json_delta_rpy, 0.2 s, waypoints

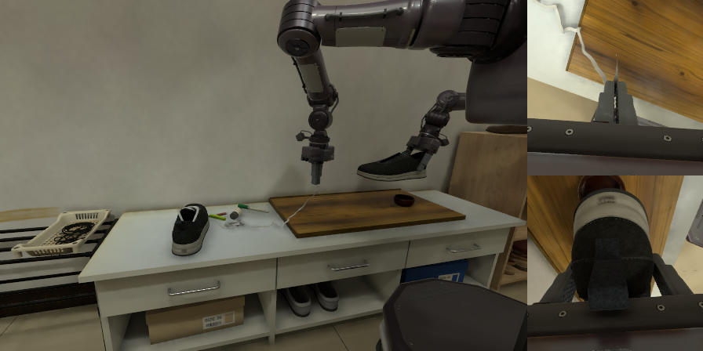R 493 -141 600, 1 41 -91, -100 1 -1, 81. L 435 314 575, 0 0 -100, 32 -95 0, 2. Base. Camera -331 704 808, 94 -25 -25, -25 -97 2

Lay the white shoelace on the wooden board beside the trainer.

{"right": {"position": {"x": -3.5, "y": 35.4, "z": -24.6}, "rotation": {"roll": 0.5, "pitch": 0.1, "yaw": 0.1}, "grip": 0.65}, "left": {"position": {"x": -45.7, "y": -10.5, "z": -2.3}, "rotation": {"roll": 0.0, "pitch": 0.2, "yaw": -5.3}, "grip": 0.00}, "base": {"forward": 0.0, "left": 0.1, "turn_left": 0.0}}
